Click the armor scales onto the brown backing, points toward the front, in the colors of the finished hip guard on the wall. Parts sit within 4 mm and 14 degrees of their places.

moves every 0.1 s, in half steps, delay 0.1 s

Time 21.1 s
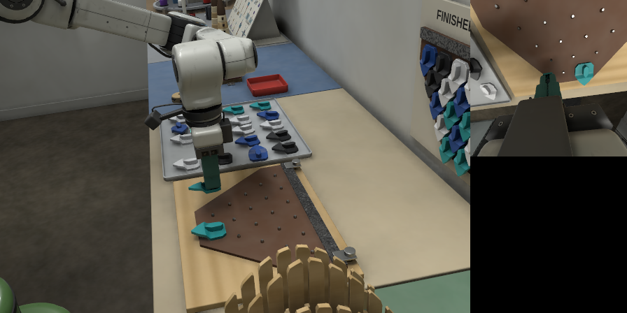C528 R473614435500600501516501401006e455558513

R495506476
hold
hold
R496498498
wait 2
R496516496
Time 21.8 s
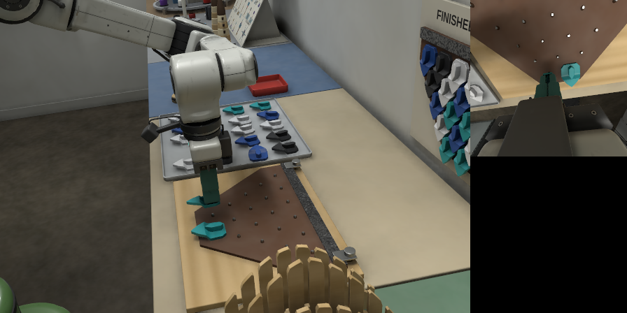C528 R473615431500600500516500401006e456559511

R498530496
R496532496
R496526498
R496522498
R496520496
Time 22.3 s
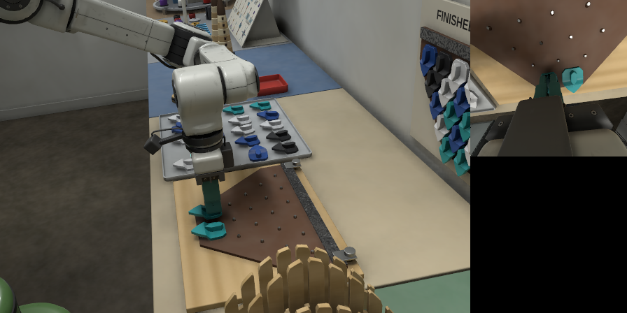C528 R474621430500600500516500401009e454563511

R496522496
R496526498
R498512498
R498498498
R498496496
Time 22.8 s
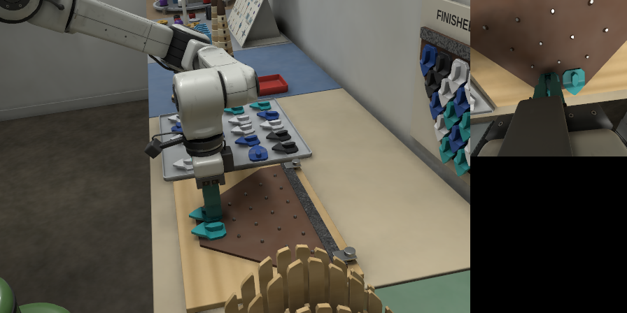C528 R473622430500600500516500401011e454563511

R498494496
hold
hold
R498496498500500498512e502496498
hold
hold
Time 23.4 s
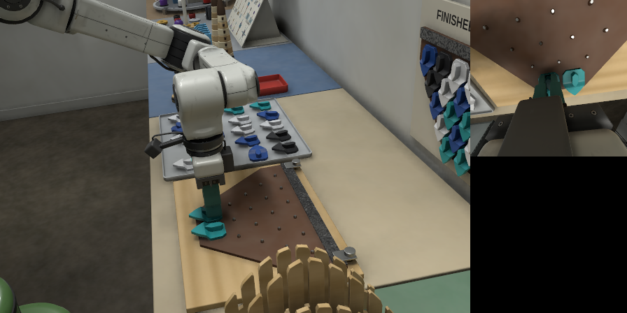C528 R473622430500600500516500401011e454563511

hold
R496498496
hold
hold
hold
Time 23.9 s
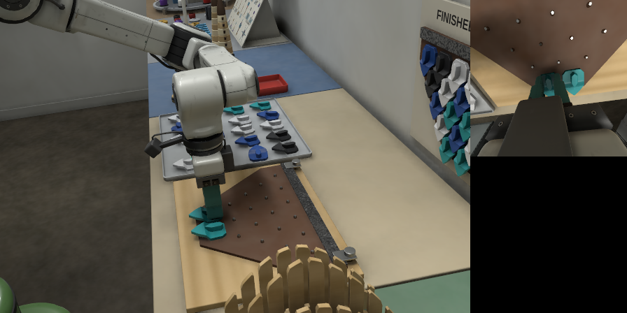C528 R474622430501600500516500401023e454562511

hold
hold
R494500498
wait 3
R496484500
R494468510
R484462545500500502500
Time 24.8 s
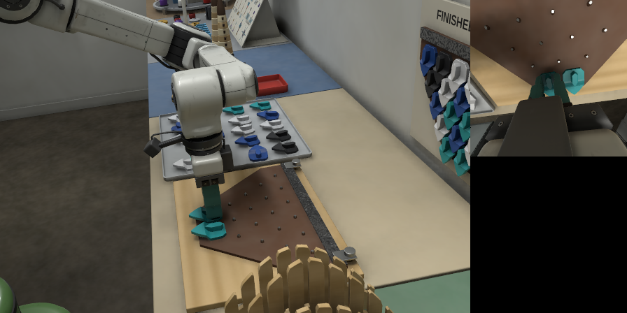C528 R473620431501600500516500401023e454561512

R474468583e462488578
R469478609e441486599
R466488621500502500500e423488605
R466498627e407488604
R466506625502502502500
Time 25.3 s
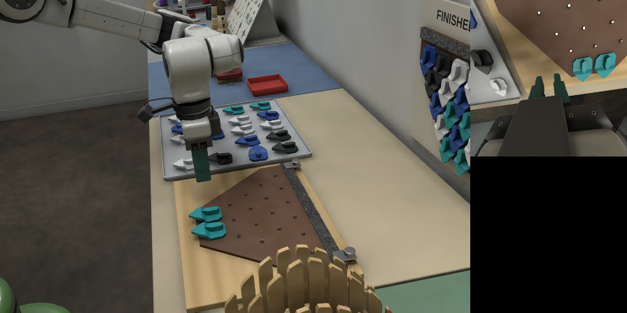C528 R467614457501600500515499401023e436557539

R467510619502502502500
R469516607
R478516579
R486514549e473496515
R493508524
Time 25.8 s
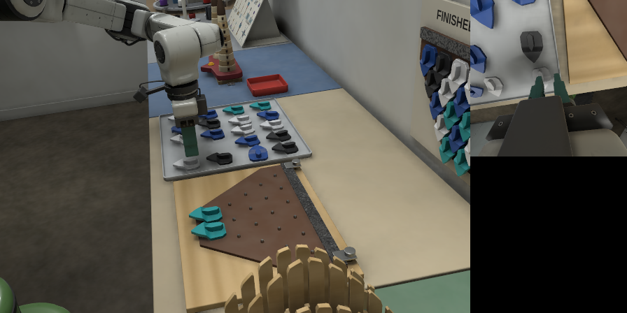C528 R460617484500600500514500401023e411553555

hold
R498500498
hold
R496504498
R496518498
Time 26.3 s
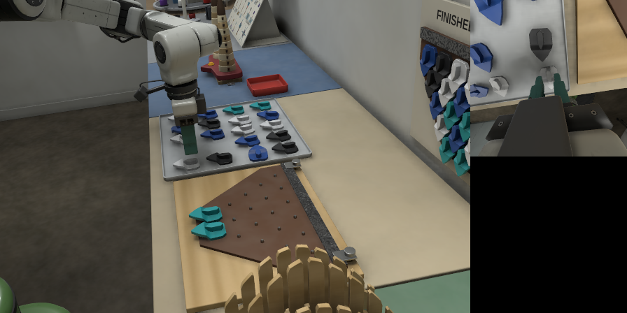C528 R459618486500600500514500401023e411552556

R496532498
R496534498
R498528500500498500477
R498518500
R498510498
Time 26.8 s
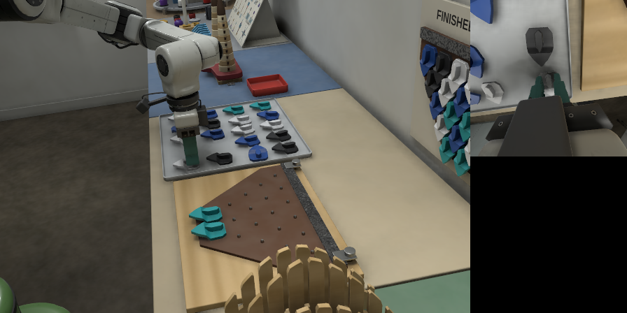C528 R459625486499600500515500401023e409556555

hold
hold
hold
hold
hold
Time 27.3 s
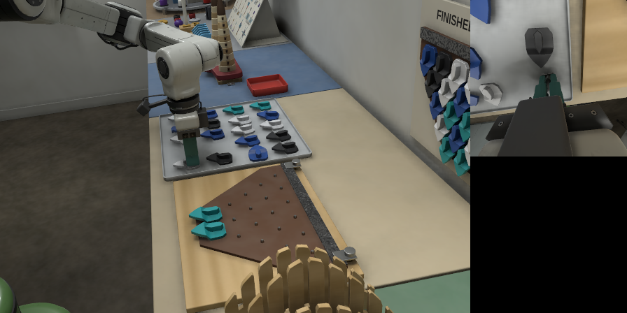C528 R459626486499600500515500401008e409556555

hold
hold
hold
R496484500
R498466494
R507450470
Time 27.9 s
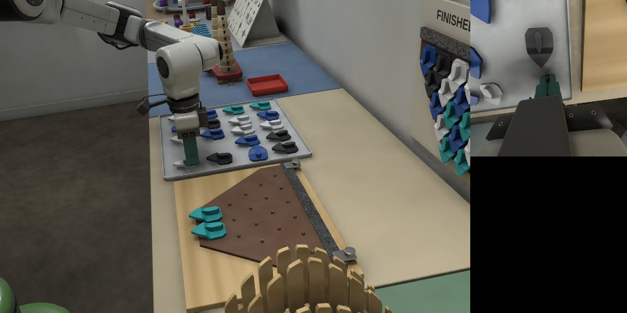C528 R459623486500600500515500401006e410555555

R517444441e594496458
R528454411e619504435
R535472389e626516414
R538484378e621522397
R536490378e607520391
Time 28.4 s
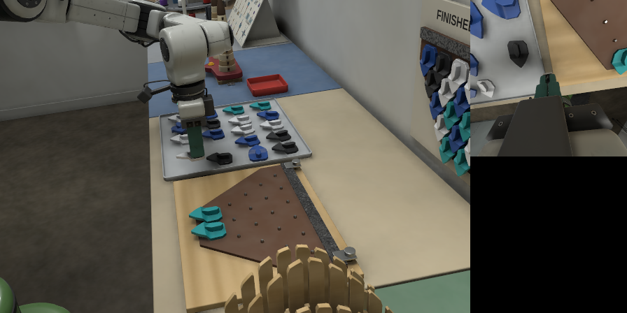C528 R467612466499600500515500401006e436555540

R536496378e595516388
R538500378e583512386
R538502378e569510385
R536506380e557508385
R533510385e545508390
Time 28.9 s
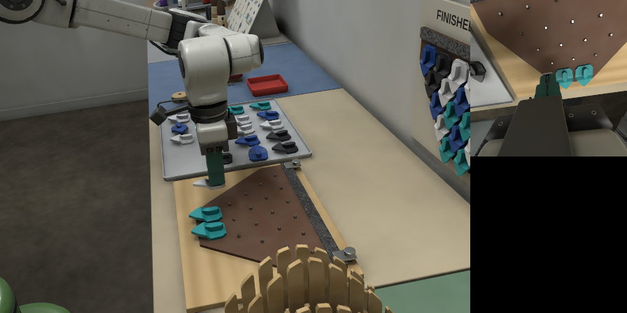C528 R478612434499600501515501401006e458556510

R531514397e533508401
R521512425
R514510453
R505506478498498498500
R498502492
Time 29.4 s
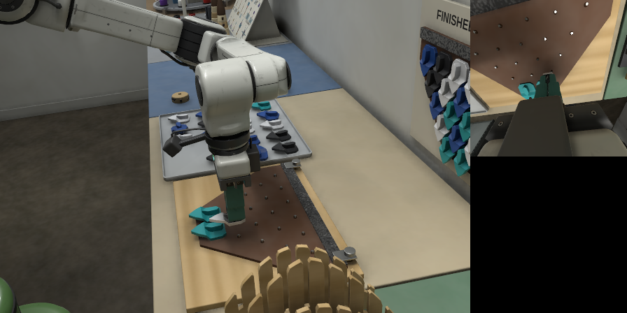C528 R485615414499600500515500401006e464556494

R496500498
hold
R496502498
R498516498
R498528496
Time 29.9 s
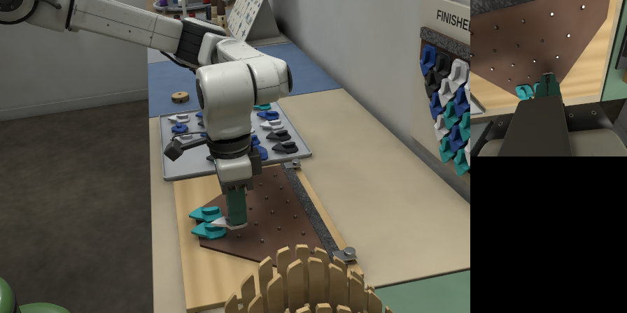C528 R485616413500600500516500401006e463557494

R498530498
R496526498
R496522498
R496520498
R496522498
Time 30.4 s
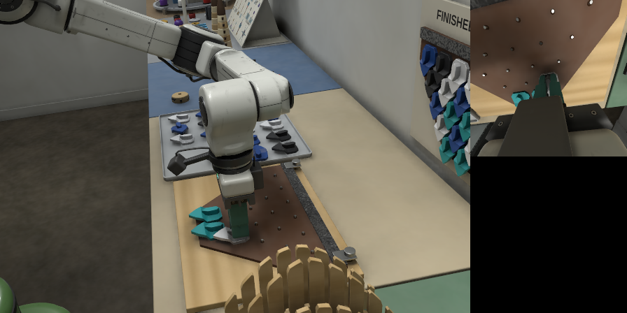C528 R485622413500600500516500401010e462560493

R496526498
R498514498
R498500498e502500492
R498496498
hold
